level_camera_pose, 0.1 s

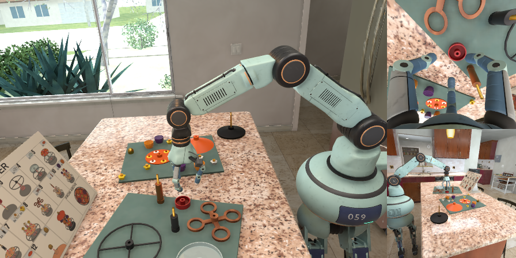R -64 574 815, 0 100 1, -99 0 -12, 64, tips 0 -41 146, 34 19 146, -35 20 146. Base. Camera 1590, -3 42 91, 100 6 0
R484643454500600501401500488064t500500500i500500500m500500500 B500500500

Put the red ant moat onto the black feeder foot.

R481650452500600500401500487068t500498500i502501500m498501500
